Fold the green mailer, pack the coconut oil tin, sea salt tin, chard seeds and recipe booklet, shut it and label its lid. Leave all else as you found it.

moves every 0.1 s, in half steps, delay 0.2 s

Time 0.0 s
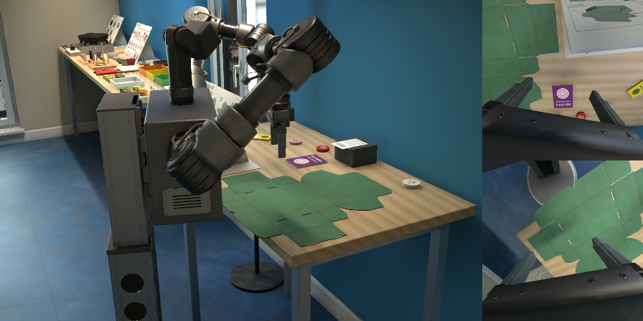C521 R523636623500600500490500599110e538553563 L523642731500600500490500599110e464560747

hold
R500496500 L500496500
R500486500e500486500 L500486500e500486500
R500472500e500472500 L500472500e500472500
R500458500e500458500 L499458499e500458500
R499448499e499452499 L499448499e499452499
R499444499e497448497 L499442499e498448496
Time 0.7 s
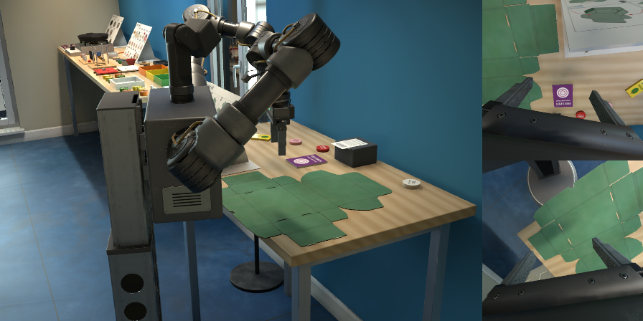C521 R523633623500600500490500599110e538549563 L523638731500600500490500599110e464555746

R499444499e497448497 L500444500e498448496
R500450500e499450499 L500450500e500452497
R500456500e500454500 L500456500e501456501
R500456500e501456501 L500456500e501456501
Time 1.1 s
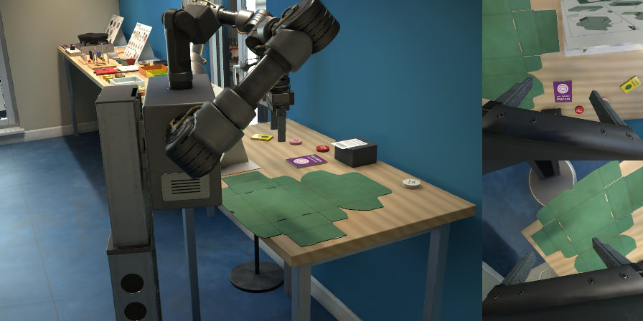C521 R523622623500600500490500599110e537539563 L523628731500600500490500599110e463545746

R500456500e501456501 L500456500e500454500
R500454500e500454500 L500454500e500454500
R500452497e499452499 L500452500e500454500
R500454497e500454500 L500454497e501454501
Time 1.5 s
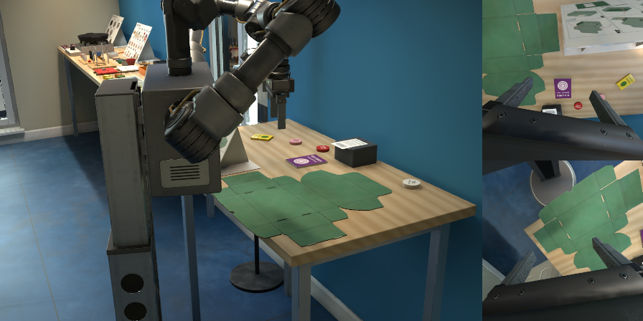C521 R523614623500600500490500599110e537530563 L523619731500600500490500599110e463536746

R500454500e500454500 L499454499e500452500
R500456500e501456501 L500454500e500454500
R500456500e501456501 L500456500e501456501
R500464500e506460503 L500464500e503460506
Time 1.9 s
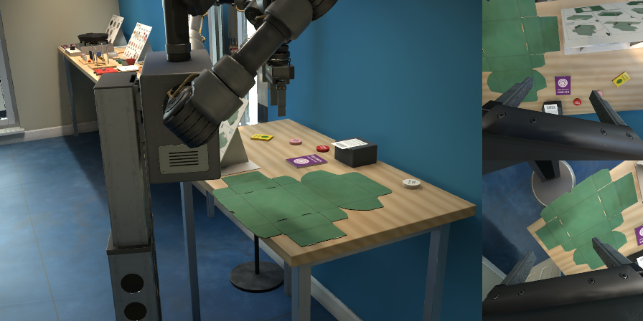C521 R523605623500600500490500599110e537521563 L523610731500600500490500599110e463527746

R500478500e506472503 L499478499e503472506
L500492500
hold
hold
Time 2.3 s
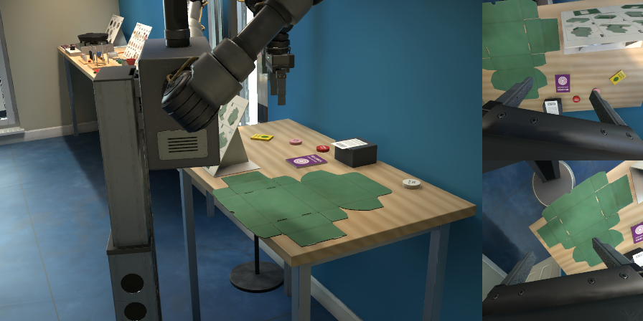C521 R523599623500600500490500599110e538515563 L523604731500600500490500599110e464522747

hold
hold
hold
B492500506
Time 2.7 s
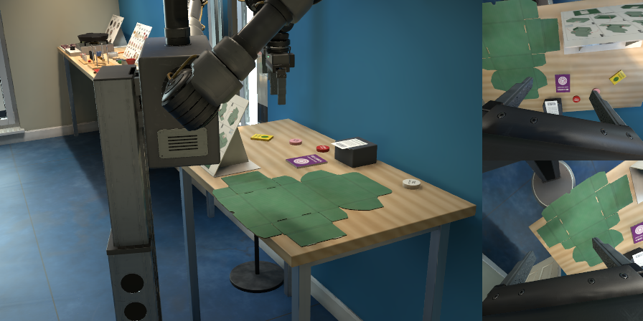C521 R523599623500600500490500599110e538515563 L523604731500600500490500599110e464522747

B479500516
B463499529
B451498538
L477494500 B443498544
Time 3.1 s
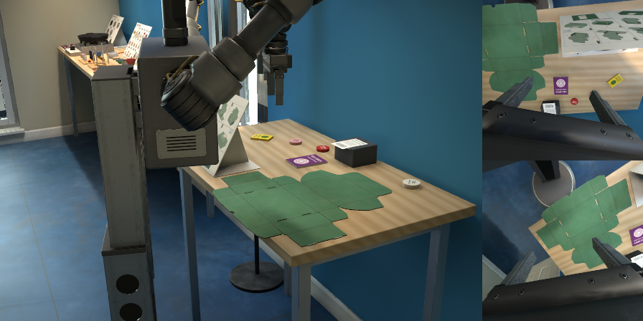C521 R517599626499600500486500599110e532516566 L513605733499600500486500599110e450522746

B442498543
B446498541
B456499534
B470499522
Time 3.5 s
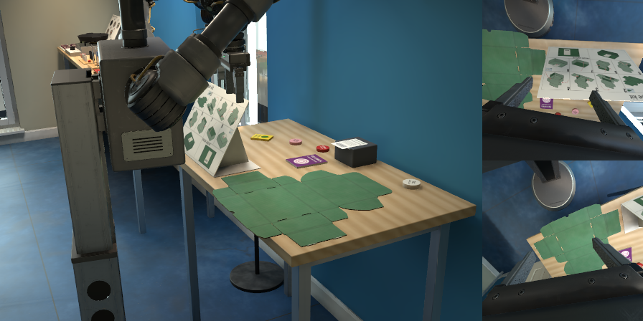C521 R487598630501600500473500596110e513515573 L469604737501600500474500596110e409522742

B486500510
L513502501
hold
hold
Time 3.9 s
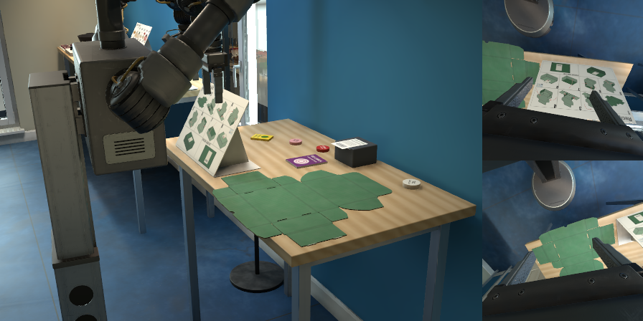C521 R479598631501600500470500595110e507515575 L456604736501600500470500595110e396522740

hold
hold
hold
hold
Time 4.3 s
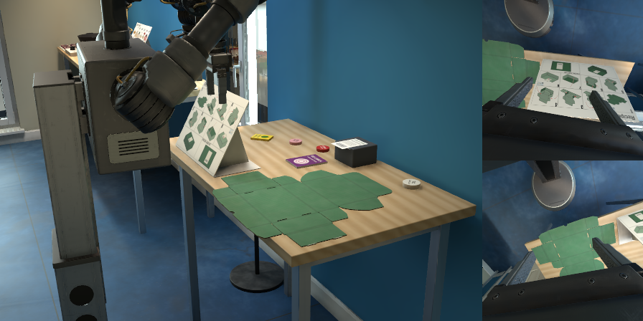C521 R480599631500600500470500595110e507515575 L458604736500600500470500595110e397522739

hold
hold
hold
hold
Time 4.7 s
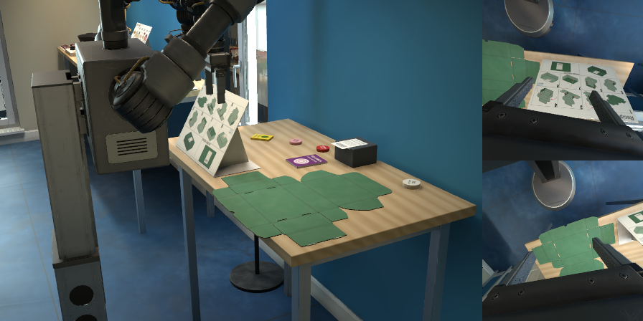C521 R480599631500600500470500595110e507515575 L458604737500600500470500595110e397522739

hold
L499502498497504500500
L500506497497506500500
L501508494494510499500e494504502
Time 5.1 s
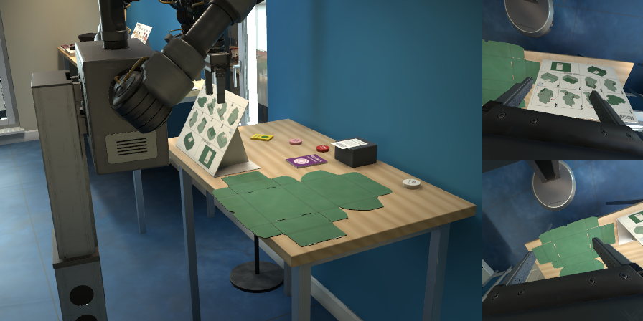C521 R480599631500600500470500595110e507515575 L458604736500600500470500596110e397522740

L497510492492514499500e494502502
L495512489489518498500e491504501
L495516486488522497500e489508505
L497518485487526495500e487512507
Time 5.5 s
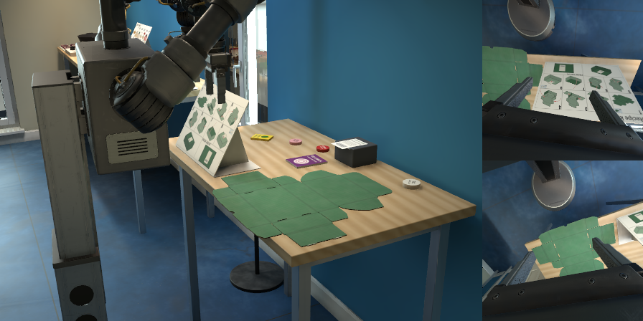C521 R480598631500600500470500595110e507515575 L457606735501600494479506598110e395523740

L497520482484530492500e487514507
L496522481481532491500e485514506
L495524479480536490500e483516507
L494522477479540488500e483518510
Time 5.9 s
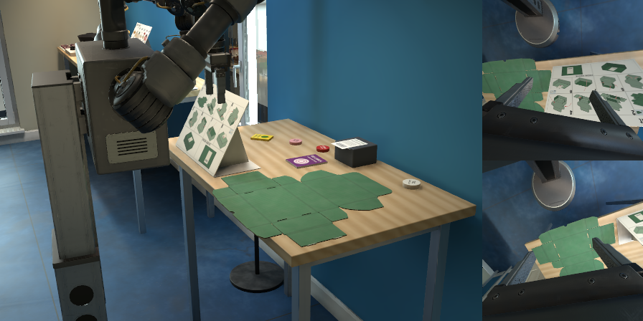C521 R480599631500600500470500595110e507515575 L457610732503599484498516599110e393525741

L493524473478542484500e481520508
L495524469475546479500e480520510
L495524469474548474500e477522509
L496522466473550470500e478526511
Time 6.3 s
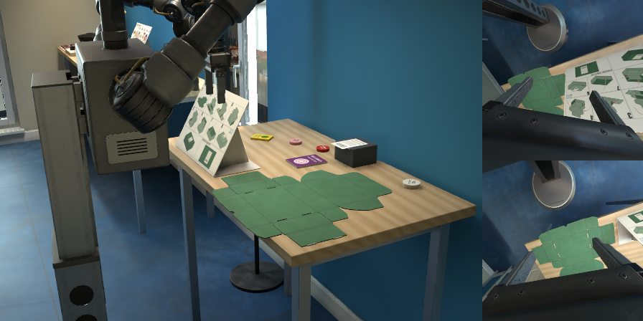C521 R480599631500600500470500595110e507516575 L456615727506595468528529591110e390529743

L494522465476550466500e475528510
L494520460475552461500e478530511
L494516460473554455500e477532512
L494514457473554448500e477534512
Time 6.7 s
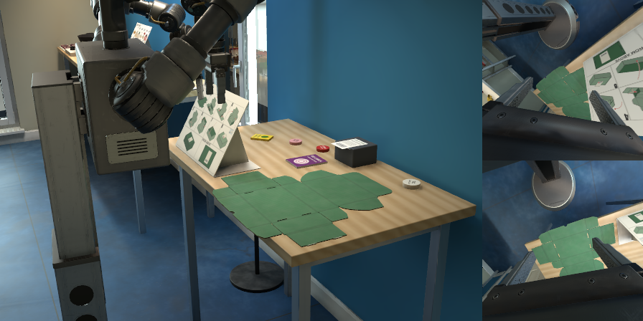C521 R480599631500600500470500595110e507515575 L455619720512585449563533570110e385534745

L494512457474554443500e478536511
L494510457475552437500e478536511
L494506457478550432500e481540511
L492500459479546426500e480540510
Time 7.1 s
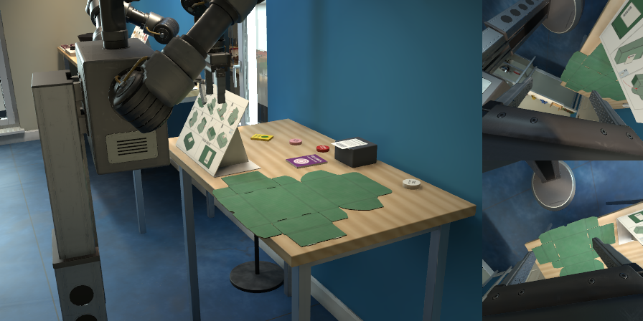C521 R480599631500600500470500595110e507516575 L453622712518569430592513537110e381541747

L492498459480544421500e483540510
L490496458480542414500
L488494462482536410500
L486490463484532406500
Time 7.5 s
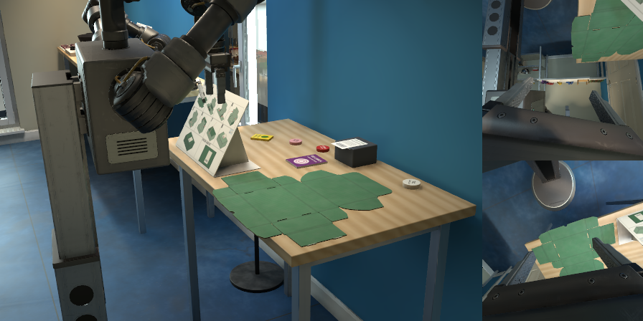C521 R480599631500600500470500595110e507515575 L452622704525546415594466509110e378548749

L484488467486526402500
L482486468488520398500e489548508
L481486470489514395500e489552508
L477484472490510394500e487552507
